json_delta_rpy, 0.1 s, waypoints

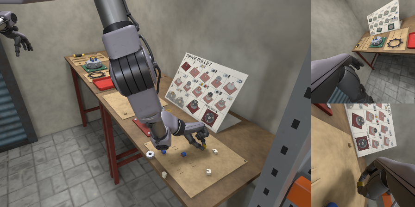R 96 -580 36, -24 -60 -77, 79 -58 21, 1, tips 14 34 124, 21 57 125, 5 43 67, -11 40 59, -27 38 54. L 592 425 260, 0 0 -100, -100 0 0, 96, tips 15 12 123, 26 -105 124, 5 -106 125, -16 -106 122, -40 -102 103. Base. Camera -541 -424 594, 86 5 -50, 6 -100 0

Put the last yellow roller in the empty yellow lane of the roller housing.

{"right": {"position": {"x": 0.4, "y": 0.3, "z": 7.6}, "rotation": {"roll": 0.0, "pitch": 0.1, "yaw": 0.4}, "grip": 0.00, "thumb": {"thumb_x": 2.2, "thumb_y": 9.6, "thumb_z": -2.9}, "index": {"index_x": -1.0, "index_y": -8.8, "index_z": -3.4}, "middle": {"middle_x": 0.0, "middle_y": 1.0, "middle_z": -4.0}, "ring": {"ring_x": 0.0, "ring_y": 1.0, "ring_z": -2.8}, "little": {"little_x": -0.2, "little_y": 1.6, "little_z": -2.3}}, "left": {"position": {"x": 0.1, "y": 0.0, "z": 0.1}}, "base": {"forward": -0.4, "left": -0.1, "turn_left": 0.0}}
